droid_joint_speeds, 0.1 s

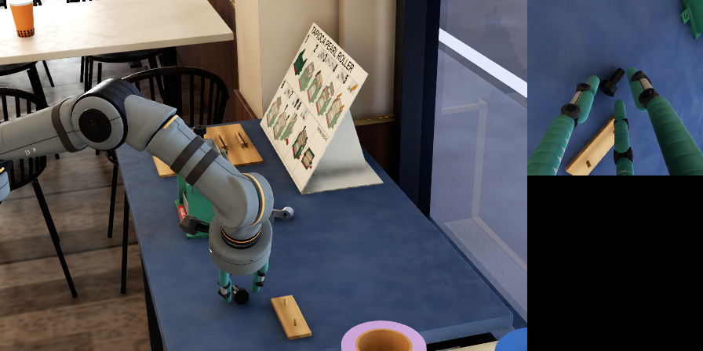R joints 55 -21 62 66 7 85 -81, 565 -227 43, 6 55 -83, -16 83 54, 46. Torso joints 723. Base. Camera 317 -1519 880, 21 88 -43, 97 -24 -4

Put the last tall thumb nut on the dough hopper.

[-0.03, 0.00, 0.09, 0.01, 0.05, -0.10, 0.00, 0.64, 0.000, 0.000, 0.000, 0.00]
